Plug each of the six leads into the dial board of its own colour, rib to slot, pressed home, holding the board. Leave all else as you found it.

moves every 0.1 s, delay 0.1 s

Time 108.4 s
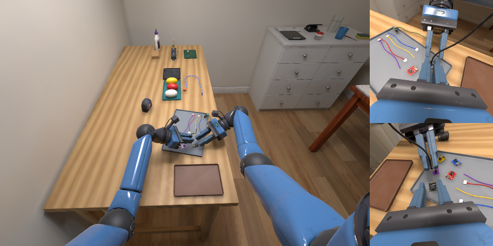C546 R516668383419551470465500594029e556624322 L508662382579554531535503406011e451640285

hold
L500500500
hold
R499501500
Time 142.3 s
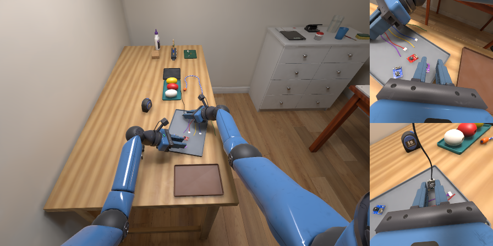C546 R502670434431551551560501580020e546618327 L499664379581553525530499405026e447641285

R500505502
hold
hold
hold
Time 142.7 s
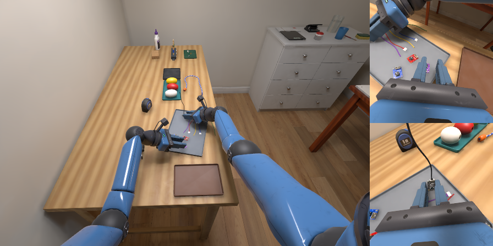C546 R501672435433552553562501578020e545615328 L499664379581553525530499405026e447641285

hold
hold
hold
hold
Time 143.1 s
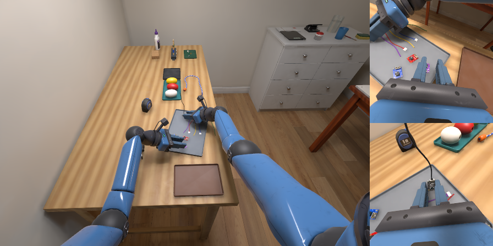C546 R501672435433552553562501578020e545615328 L499664379581553525530499405026e447641285

hold
hold
R500499500500501500510
R500499500500501500509
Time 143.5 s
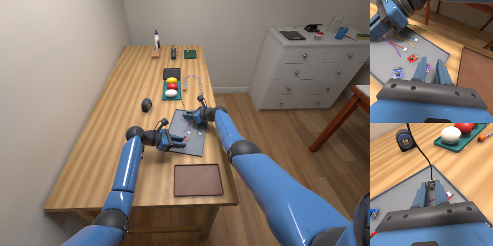C546 R501672435433552553562501578020e545615328 L499664379581553525530499405026e447641285

hold
hold
hold
hold
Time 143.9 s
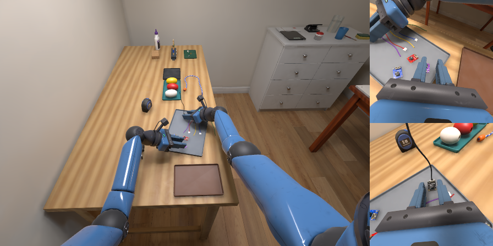C546 R501672435433552553563501578029e545616328 L499664379581553525530499405026e447641285

L498500499
R501498499 L493500498
R502494498500499500500 L489499497
R506489494501498500500 L487499496
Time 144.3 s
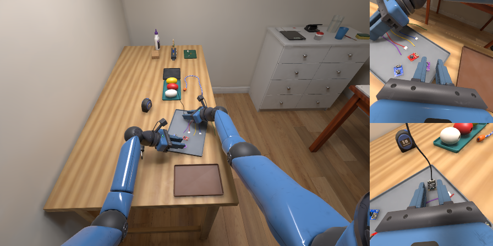C546 R502672435433552553563501578029e545617327 L496665378581553525530499405026e446641284

R509486490504496497508 L488499495
R507488485510489489500 L493499497
R503489483516481482500 L498500499
R499493483521474476500
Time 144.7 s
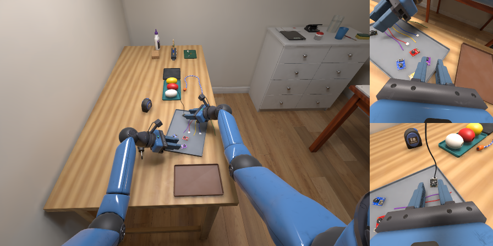C546 R504666430433554550551485585037e547625321 L492664377581553525530499405026e444642283

R496496483525469472500
R495498482527466471500
R496499482526465472500
R498499483525464473500
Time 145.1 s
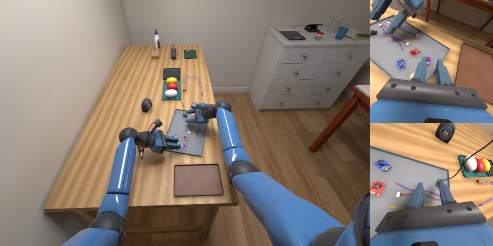C546 R503665422436565542493442581037e546629318 L492665377581553525530499405026e444642283

R499500483525463473500
R500501483524462474500
R500501484523461475500
R501500485522460475500
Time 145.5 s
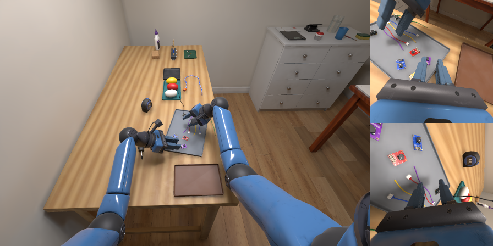C546 R503665415444576533432435534037e544630316 L492664377581553525530499405026e444642283

R502500486521459475500
R503500487520458476500
R503500487519457477500
R502500488518457477500
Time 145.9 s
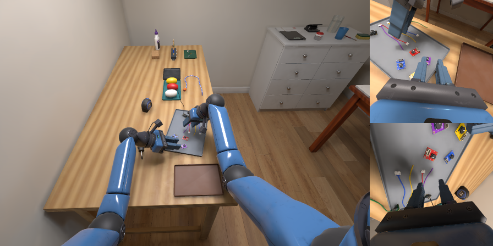C546 R504665408455585527413465464037e541631315 L492664377581553525530499405026e444642283

R502500489516456477500
R502500489514455477500
R501499490513455478500
R500499490512454478500
